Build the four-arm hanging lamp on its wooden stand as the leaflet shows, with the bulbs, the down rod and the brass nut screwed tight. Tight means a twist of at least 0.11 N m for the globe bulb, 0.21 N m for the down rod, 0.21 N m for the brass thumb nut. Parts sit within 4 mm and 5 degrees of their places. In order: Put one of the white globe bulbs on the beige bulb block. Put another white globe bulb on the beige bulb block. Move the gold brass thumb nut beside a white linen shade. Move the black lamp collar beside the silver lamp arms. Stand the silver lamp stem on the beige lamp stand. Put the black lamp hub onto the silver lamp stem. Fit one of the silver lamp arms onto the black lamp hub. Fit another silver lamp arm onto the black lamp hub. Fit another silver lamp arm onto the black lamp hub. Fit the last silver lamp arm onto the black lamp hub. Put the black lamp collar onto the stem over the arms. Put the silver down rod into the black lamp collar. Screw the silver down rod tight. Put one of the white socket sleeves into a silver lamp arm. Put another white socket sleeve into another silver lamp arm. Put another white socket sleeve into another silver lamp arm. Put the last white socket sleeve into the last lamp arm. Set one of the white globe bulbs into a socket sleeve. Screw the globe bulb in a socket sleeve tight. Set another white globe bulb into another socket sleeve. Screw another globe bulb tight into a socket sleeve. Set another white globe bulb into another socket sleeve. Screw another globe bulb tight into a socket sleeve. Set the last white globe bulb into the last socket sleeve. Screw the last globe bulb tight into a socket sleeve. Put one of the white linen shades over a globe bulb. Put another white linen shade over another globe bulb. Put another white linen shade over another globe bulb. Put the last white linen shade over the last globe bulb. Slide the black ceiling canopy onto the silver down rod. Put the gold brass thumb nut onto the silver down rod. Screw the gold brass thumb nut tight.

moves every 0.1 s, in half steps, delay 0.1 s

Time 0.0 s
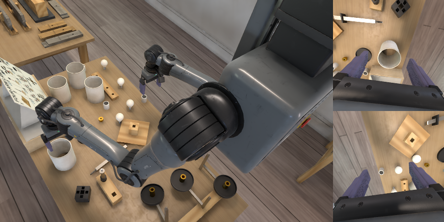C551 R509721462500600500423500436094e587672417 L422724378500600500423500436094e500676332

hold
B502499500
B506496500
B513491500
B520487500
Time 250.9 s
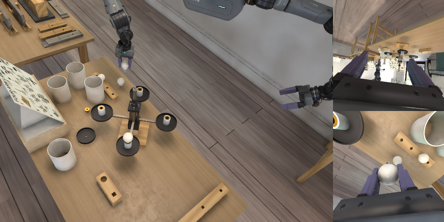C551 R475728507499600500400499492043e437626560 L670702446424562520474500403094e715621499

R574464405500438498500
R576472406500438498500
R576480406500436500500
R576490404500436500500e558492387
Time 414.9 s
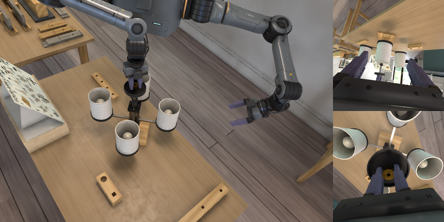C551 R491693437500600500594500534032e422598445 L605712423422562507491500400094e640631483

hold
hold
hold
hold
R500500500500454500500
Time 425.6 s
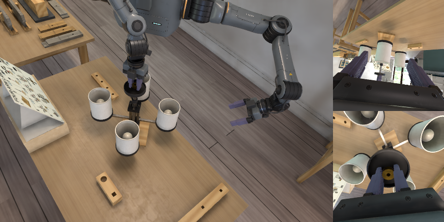C551 R491694437500600500583500445027e441570460 L605712423422562507491500400094e640631483

R500500500500618500500e474520480
R500500500500618500500
R500500500500616500500
R498498499500616500500e475522482
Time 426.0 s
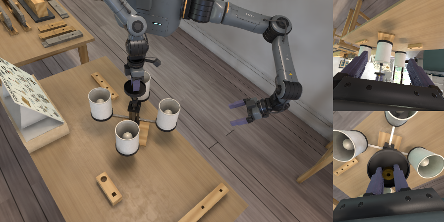C551 R491694437500600500509500400027e435575456 L605712423422562507491500400094e640631482

R500498500500618500500
R500498500500618500500e479522484
R500498500500618500500
R500498500500618500500e480522487
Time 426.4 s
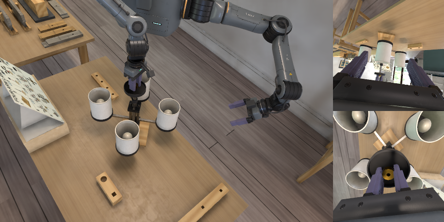C551 R491694437500600500428500431027e431580452 L605712423422562507491500400094e640631482

R500500500500618500500
R500500500500618500500
R500500500500618500500e486524487
R500500500500618500500
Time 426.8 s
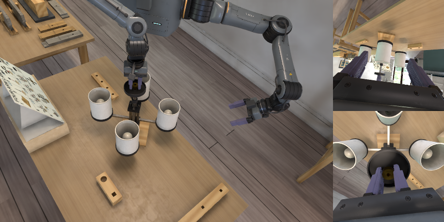C551 R491694437500600500401500513027e427586449 L605712423422562507491500400094e640631482

R500500500500616500500
R498500499500616500500e487526490
R498500499500618500500
R500500500500618500500e491524491
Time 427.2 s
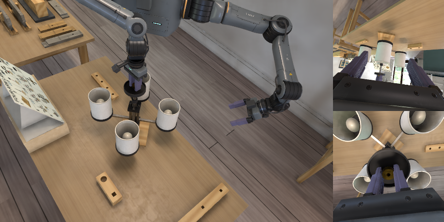C551 R491694437500600500448500586027e424592446 L605712423422562507491500400094e640631482

R500500500500616500500
R500500500500618500500
R500500500500618500500e493522492
R500500500500618500500
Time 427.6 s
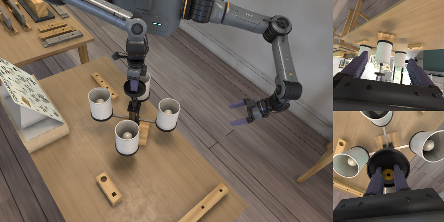C551 R491694437500600500535500594027e422598445 L605712423422562507491500400094e640631483

R500500500500618500500e494518493
R500500500500608500510e500498500
R500500500500568500507e500484504
hold
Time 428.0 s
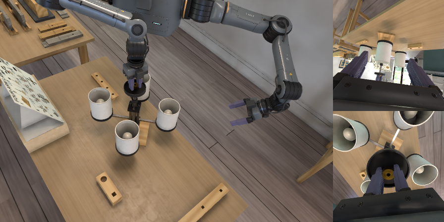C551 R491694437500600500592500539027e422598444 L605712423422562507491500400094e640631482

hold
R500500500500500500500
hold
hold
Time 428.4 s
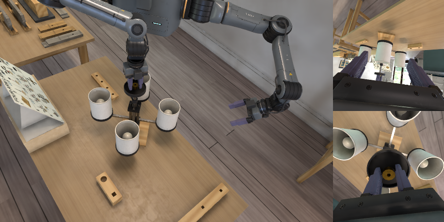C551 R491694437500600500594500534034e422598444 L605712423422562507491500400094e640631482

hold
R500500500500450500500
R500500500500402500500
R500500500500386500500e507474510
R500500500500384500500
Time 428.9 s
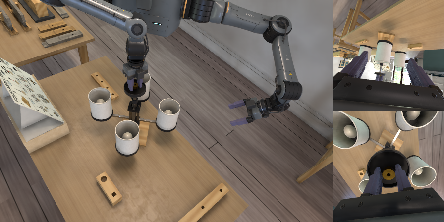C551 R491694437500600500568500574034e423595445 L605712423422562507491500400094e640631482

R500500500500384500500e511474509
R500498500500384500500
R500500500500384500500e512472512
R500500500500384500500
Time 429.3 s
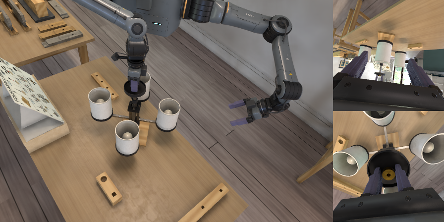C551 R491694437500600500486500599034e426589448 L605712423422562507491500400094e640631482

R500500500500384500500
R500500500500386500500e514472513
R500498500498386499500
R500500500498384499500e515472515
